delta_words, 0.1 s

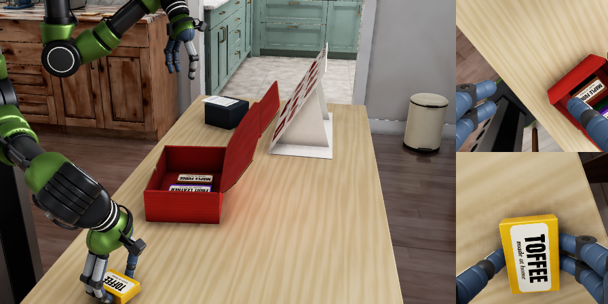R -205 581 705, 0 100 0, -55 0 -83, 45, tips 0 -31 145, 12 31 146, -12 31 146. L -126 337 1313, 0 100 1, 60 1 -80, 70, tips 0 44 145, 12 -43 147, -12 -43 147. Base. Camera 600, 0 41 91, 100 0 0

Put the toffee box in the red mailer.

R up 33 close 15t500508498i500494499m500494499 L right 0 open 1t500501500i500500500m500500500 B500500500
